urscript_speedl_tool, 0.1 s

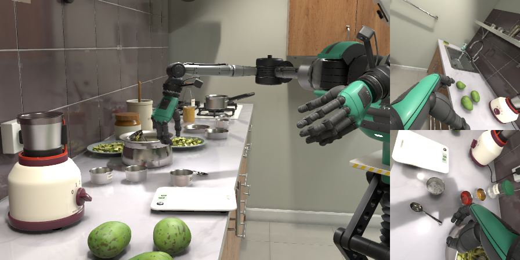R -74 302 1449, 19 92 34, -58 39 -72, 34, tips 14 22 125, 23 71 125, 6 71 125, -10 40 66, -22 39 60. L 217 141 871, -86 44 26, 21 -15 97, 96, tips 15 12 123, 21 -106 124, 4 -106 125, -13 -107 122, -28 -104 102. Camera 1318, 0 19 98, 100 0 0

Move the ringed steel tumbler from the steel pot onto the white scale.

speedl(in_tool([-0.167, -0.033, -0.078, 0.09, -0.13, 0.61]), a=5) # right
rq_move(165) # right
set_thumb([0.000, 0.000, 0.000]) # right
set_index([0.000, 0.000, 0.000]) # right
set_middle([0.000, 0.000, 0.000]) # right
set_ring([0.000, 0.000, 0.000]) # right
set_little([0.000, 0.000, 0.000]) # right
speedl(in_tool([0.000, 0.000, 0.000, 0.00, 0.00, 0.00]), a=5) # left
rq_move(0) # left
set_thumb([0.000, 0.000, 0.000]) # left
set_index([0.000, 0.000, 0.000]) # left
set_middle([0.000, 0.000, 0.000]) # left
set_ring([0.000, 0.000, 0.000]) # left
set_little([0.000, 0.000, 0.000]) # left
